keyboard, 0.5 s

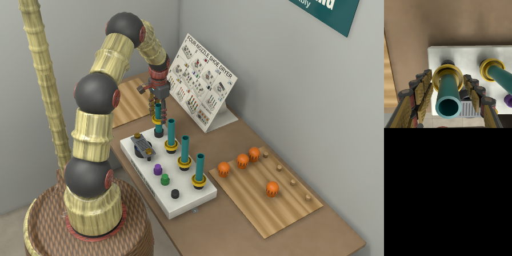R -94 1230 1376, -1 100 -1, 55 -1 -84, 57. Base. Camera 2144, 3 69 73, 100 -4 0

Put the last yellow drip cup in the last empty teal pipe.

> a1 f47 s1 x4
